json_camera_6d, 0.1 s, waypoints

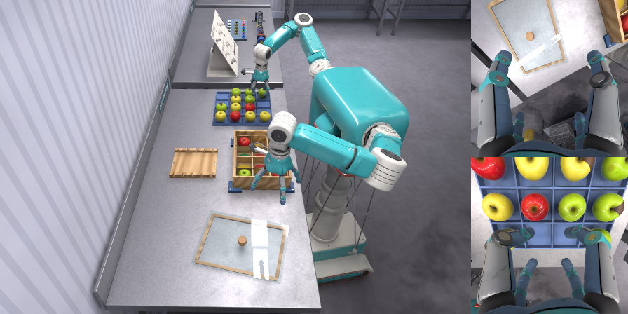R 125 -343 1797, -2 73 68, 72 -46 52, 61, tips 0 -37 123, 37 0 123, 0 37 123, -37 0 123. L 124 82 1061, 0 74 67, -20 -66 73, 126, tips 0 73 123, 73 0 123, 0 -73 123, -73 0 123. Base. Camera 1067, 0 -74 -67
{"right": {"position": [0.125, -0.343, 1.797], "rotation": [-0.697, -0.497, 0.516, 0.717, -0.461, 0.523], "gripper": 0.061, "thumb": [0.000, -0.037, 0.123], "index": [0.037, 0.000, 0.123], "middle": [0.000, 0.037, 0.123], "ring": [-0.037, 0.000, 0.123]}, "left": {"position": [0.124, 0.082, 1.061], "rotation": [-0.980, 0.136, -0.147, -0.200, -0.657, 0.727], "gripper": 0.126, "thumb": [0.000, 0.073, 0.123], "index": [0.073, 0.000, 0.123], "middle": [0.000, -0.073, 0.123], "ring": [-0.073, 0.000, 0.123]}, "base": [0.000, 0.000, 0.000]}

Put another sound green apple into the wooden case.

{"right": {"position": [0.139, -0.389, 1.848], "rotation": [-0.697, -0.525, 0.488, 0.715, -0.464, 0.522], "gripper": 0.061, "thumb": [0.000, -0.037, 0.123], "index": [0.037, 0.000, 0.123], "middle": [0.000, 0.037, 0.123], "ring": [-0.038, 0.000, 0.123]}, "left": {"position": [0.124, 0.082, 1.061], "rotation": [-0.980, 0.136, -0.143, -0.197, -0.655, 0.729], "gripper": 0.126, "thumb": [0.000, 0.073, 0.123], "index": [0.073, 0.000, 0.123], "middle": [0.000, -0.073, 0.123], "ring": [-0.073, 0.000, 0.123]}, "base": [0.000, 0.000, 0.000]}
